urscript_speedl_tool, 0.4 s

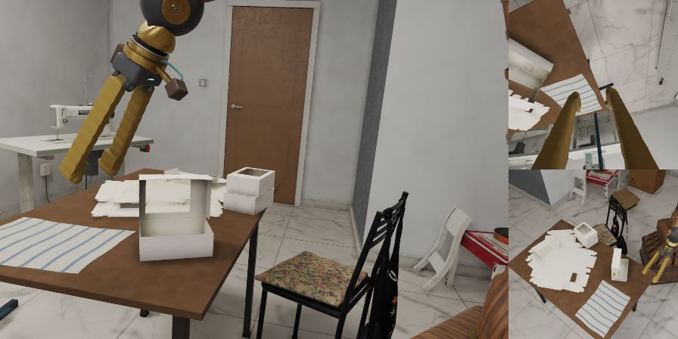R -284 149 648, -47 86 19, -39 -1 -92, 63. Camera 415, 1 20 98, 100 -7 0

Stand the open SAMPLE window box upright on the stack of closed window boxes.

speedl(in_tool([0.118, -0.229, 0.048, -0.27, -0.32, -0.67]), a=5)
rq_move(186)
